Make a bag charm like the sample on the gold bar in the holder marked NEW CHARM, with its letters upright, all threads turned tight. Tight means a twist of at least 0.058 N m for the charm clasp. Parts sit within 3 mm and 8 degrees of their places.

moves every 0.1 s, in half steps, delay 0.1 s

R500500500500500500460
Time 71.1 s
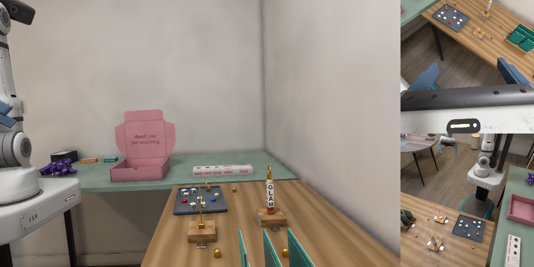C506 R402505371570564532558476422110e343429435

R510504510501502503460
R525508528500504504460
R546514549500506507460
R561518567502510508460
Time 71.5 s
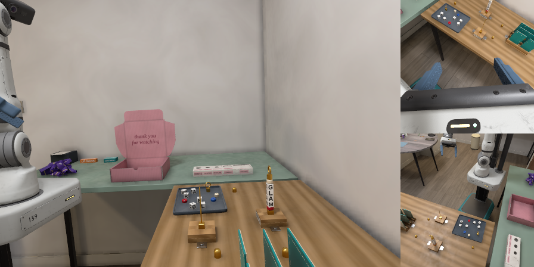C506 R407506376569566531556478420089e342429439

R569522576503512511460
R573522581503512511460
R575522582503512511460
R575524582503512511500
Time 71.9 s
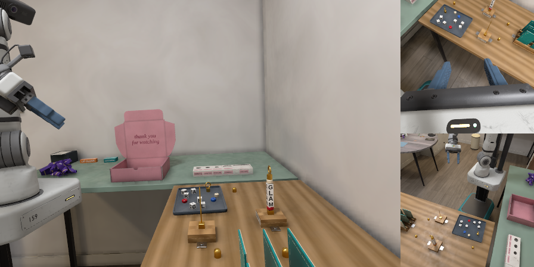C506 R422511392566570527551484415053e335430445

R575524582502512513500
R575522582500514512500
R577522583501514510500
R577522583503512511500
